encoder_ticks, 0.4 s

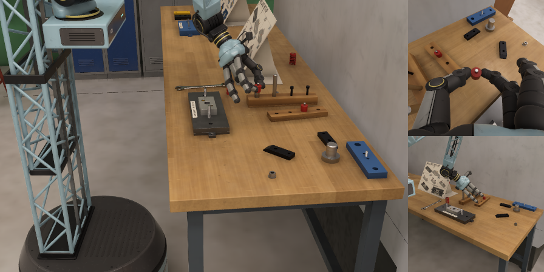R joints 33 53 39 135 46 -67 60, 654 -102 142, 59 -45 -67, -58 -81 3, 18, tips 0 -21 175, 30 96 176, 0 20 177, -30 94 176. Torso joints 678. Base. Camera 517 -1674 775, -2 88 -47, 100 2 -1
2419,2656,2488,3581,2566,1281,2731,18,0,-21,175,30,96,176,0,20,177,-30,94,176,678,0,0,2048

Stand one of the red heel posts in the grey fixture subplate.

2407,2706,2476,3658,2646,1113,2893,2,0,-7,170,30,94,177,0,-2,168,-30,95,176,678,0,0,2048
